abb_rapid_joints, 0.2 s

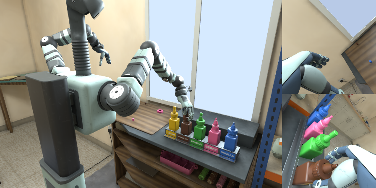R joints 129 -12 -1 89 39 -59 99, 481 -279 149, -1 0 -100, -55 -84 0, 51, tips 13 7 104, 20 70 105, 5 71 106, -8 34 54. L joints 170 53 47 109 81 -17 -35, 440 332 394, 0 0 -100, -99 -17 0, 81, tips 13 10 103, 18 -89 104, 3 -89 105, -11 -90 102. Torso joints 702. Base. Camera -377 -681 593, 72 61 -32, 64 -77 -2
T_ROB_R: MoveAbsJ [128.8,-12.1,-0.8,88.5,39.3,-59.1,99.5], vmax, fine, tool0;
T_ROB_R: g_MoveTo 50.9;
T_ROB_R: Set_thumb [12.5,7.3,104.4];
T_ROB_R: Set_index [19.9,70.5,105.3];
T_ROB_R: Set_middle [5.4,71.1,105.6];
T_ROB_R: Set_ring [-8.2,33.5,54.3];
T_ROB_L: MoveAbsJ [170.0,53.4,47.4,109.2,81.3,-16.9,-34.9], vmax, fine, tool0;
T_ROB_L: g_MoveTo 80.6;
T_ROB_L: Set_thumb [12.6,10.3,103.3];
T_ROB_L: Set_index [17.7,-89.0,104.3];
T_ROB_L: Set_middle [3.4,-89.5,105.3];
T_ROB_L: Set_ring [-10.6,-90.1,102.1];
Set_torso [702.3];
Set_base [0.0,0.0,0.0];

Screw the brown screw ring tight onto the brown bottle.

T_ROB_R: MoveAbsJ [136.0,-12.7,2.0,102.8,35.2,-36.8,83.9], vmax, fine, tool0;
T_ROB_R: g_MoveTo 50.7;
T_ROB_R: Set_thumb [12.4,7.3,104.4];
T_ROB_R: Set_index [19.7,70.2,105.3];
T_ROB_R: Set_middle [5.3,71.5,105.6];
T_ROB_R: Set_ring [-8.2,33.8,55.5];
T_ROB_L: MoveAbsJ [169.9,53.2,47.5,109.1,81.2,-17.0,-34.8], vmax, fine, tool0;
Set_base [0.0,0.1,0.0];
